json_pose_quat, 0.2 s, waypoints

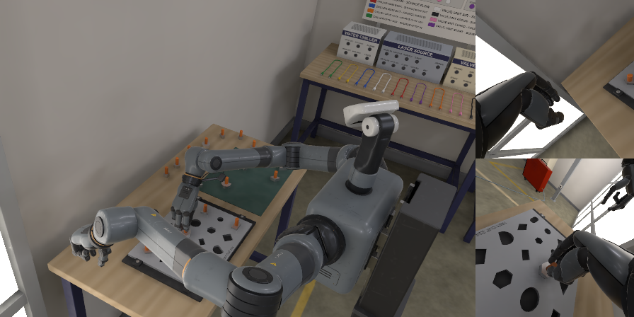R 504 118 55, -2 3 -100, -23 97 4, 4, tips 17 36 123, 24 57 124, 6 55 124, -13 42 57. L 522 456 187, 0 0 -100, -100 0 0, 23, tips 17 -27 124, 25 -66 125, 6 -66 124, -13 -40 66. Base. Camera -109 901 1043, 41 -71 -58, -82 -56 10
{"right": {"position": [0.504, 0.118, 0.055], "rotation": [0.009, 0.116, -0.993, -0.018], "gripper": 0.004, "thumb": [0.017, 0.036, 0.123], "index": [0.024, 0.057, 0.124], "middle": [0.006, 0.055, 0.124], "ring": [-0.013, 0.042, 0.057]}, "left": {"position": [0.522, 0.456, 0.187], "rotation": [0.002, -0.707, 0.707, 0.002], "gripper": 0.023, "thumb": [0.017, -0.027, 0.124], "index": [0.025, -0.066, 0.125], "middle": [0.006, -0.066, 0.124], "ring": [-0.013, -0.040, 0.066]}, "base": [0.000, 0.000, 0.000]}

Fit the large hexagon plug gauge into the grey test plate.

{"right": {"position": [0.504, 0.117, 0.050], "gripper": 0.000, "thumb": [0.018, 0.043, 0.120], "index": [0.024, 0.052, 0.122], "middle": [0.006, 0.052, 0.122], "ring": [-0.013, 0.041, 0.057]}, "left": {"ring": [-0.013, -0.041, 0.066]}}
